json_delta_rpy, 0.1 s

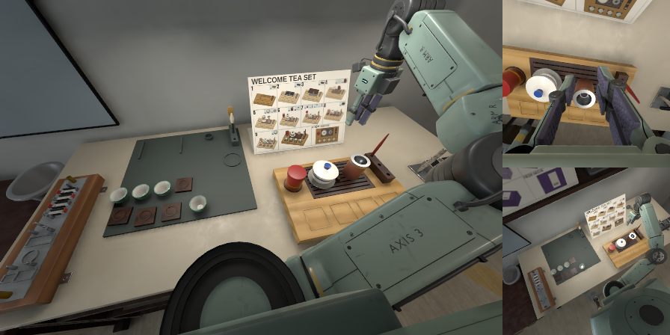R 624 -430 220, 0 -1 -100, 16 -99 1, 31. Base. Head -11 50. Camera 232 -15 529, 63 -12 -77, -19 -98 0

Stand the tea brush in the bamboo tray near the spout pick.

{"arm": {"position": {"x": 6.0, "y": 21.8, "z": -1.2}, "rotation": {"roll": 0.0, "pitch": 0.0, "yaw": -0.3}}}
